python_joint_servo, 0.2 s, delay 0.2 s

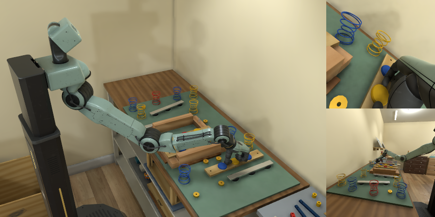R joints 45 51 59 22 -80 -35, 681 -475 28, 0 0 -100, 99 -14 0, 23, tips 22 26 129, 22 85 131, 8 52 86, -13 48 76. Torso joints 504. Camera -312 -1288 1112, 48 71 -52, 83 -56 -1
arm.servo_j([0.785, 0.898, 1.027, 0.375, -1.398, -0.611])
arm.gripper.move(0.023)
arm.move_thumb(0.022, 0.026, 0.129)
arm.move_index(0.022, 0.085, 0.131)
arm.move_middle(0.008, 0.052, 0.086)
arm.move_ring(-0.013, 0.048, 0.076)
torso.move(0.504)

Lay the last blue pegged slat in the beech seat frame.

arm.servo_j([0.778, 0.954, 1.148, 0.367, -1.558, -0.541])
arm.gripper.move(0.009)
arm.move_thumb(0.023, 0.037, 0.125)
arm.move_index(0.024, 0.074, 0.127)
arm.move_middle(0.008, 0.052, 0.079)
arm.move_ring(-0.013, 0.050, 0.071)
